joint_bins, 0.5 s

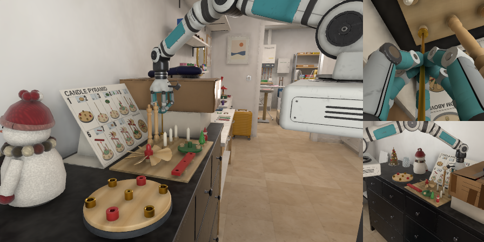R joints 17 61 57 0 62 -47, 733 -210 1103, 0 0 -100, 87 50 0, 1, tips 0 -11 143, 8 -3 144, 5 6 143, -5 5 143, -9 -4 144. Torso joints 899. Base. Camera 113 638 1291, 50 -84 -22, -86 -52 0

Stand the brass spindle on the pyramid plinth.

124 91 167 128 126 132 0 128 128 128 128 128 128 128 128 128 128 128 128 128 128 128 128 128 128 128
